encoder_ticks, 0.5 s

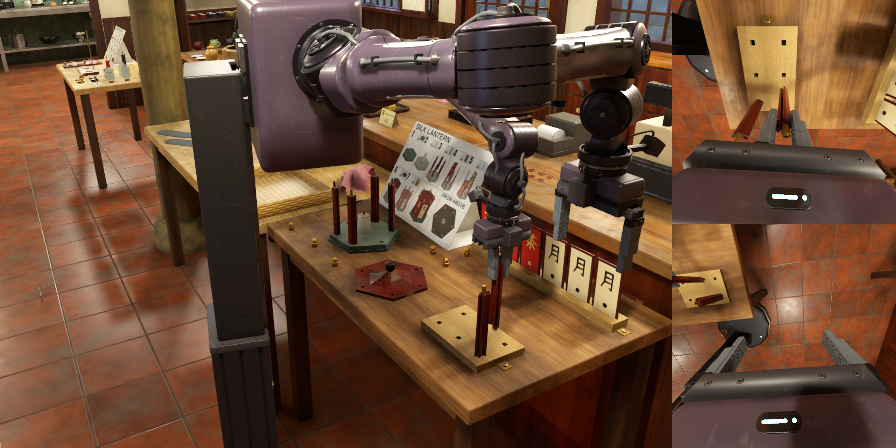R joints 124 72 -124 115 -84 8 116, 412 -353 398, 0 0 -100, 25 -97 0, 110. L joints 76 4 -109 76 -67 -9 82, 439 -28 180, 0 0 -100, 98 18 0, 19. Torso joints 938. Base. Camera -123 -1087 826, 18 89 -41, 98 -22 -4
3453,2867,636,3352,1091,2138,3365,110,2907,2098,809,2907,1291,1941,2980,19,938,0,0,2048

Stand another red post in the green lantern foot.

3453,2869,635,3351,1091,2137,3362,110,2972,2330,730,3140,1355,1924,2764,9,938,0,0,2048
